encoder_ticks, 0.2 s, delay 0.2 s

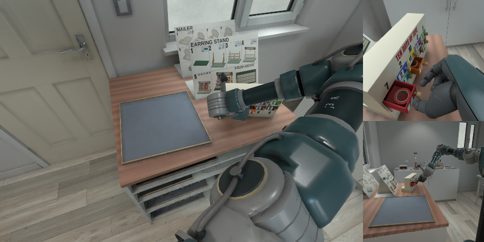R joints 43 107 -79 122 -141 88 11, 258 -608 931, 39 -51 -77, -80 -61 0, 13, tips 15 27 125, 15 66 125, 6 43 73, -10 40 66, -22 39 59. Torso joints 702. Base. Head -50 48. Camera 102 -67 1422, 43 -51 -74, -77 -64 0
2536,3266,1148,3436,446,3054,2168,13,15,27,125,15,66,125,6,43,73,-10,40,66,-22,39,59,702,0,0,2048,1480,2591

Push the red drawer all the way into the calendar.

2567,3311,1191,3406,579,3012,2061,22,15,19,125,15,75,125,6,43,74,-10,41,66,-21,39,59,702,0,0,2048,1480,2591
